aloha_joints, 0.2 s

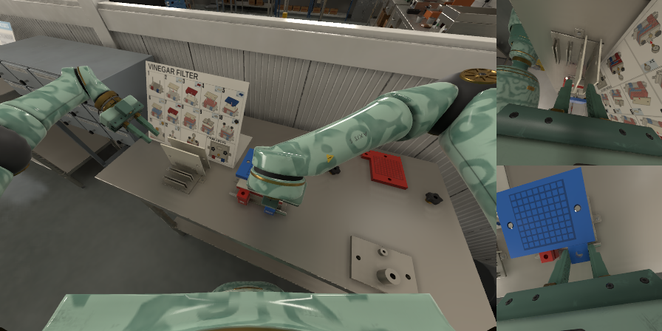R joints 100 19 -101 132 -149 117 97, 352 -69 126, 33 -12 -94, -38 -93 -1, 31. L joints 87 39 -81 38 -101 129 -158, 552 317 144, -26 -66 -70, 92 -38 2, 26. Torso joints 333. Base. Head 0 52. Camera 143 0 512, 61 0 -79, 0 -100 0
[1.511, 0.685, -1.417, 0.660, -1.755, 2.245, -2.757, 0.23, 1.738, 0.328, -1.764, 2.305, -2.606, 2.044, 1.691, 0.29, 0.333, 0.000, 0.000, 0.000, -0.001, 0.909]

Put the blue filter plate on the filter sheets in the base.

[1.512, 0.686, -1.417, 0.661, -1.755, 2.245, -2.757, 0.23, 1.727, 0.315, -1.825, 2.296, -2.627, 1.990, 1.743, 0.19, 0.333, 0.000, 0.000, 0.000, -0.001, 0.909]
